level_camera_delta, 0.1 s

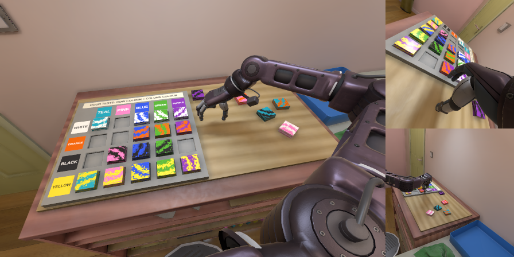R 66 413 402, 0 100 1, -100 0 7, 62, tips 12 2 105, 20 76 105, 5 76 105, -8 34 54, -18 32 49. Base. Head -31 50. Camera 1377, 0 76 65, 100 0 0

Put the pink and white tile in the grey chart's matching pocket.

R564498500499519500499t500500500i500501500m500500500r500500501l500500500 B500500500 E500500
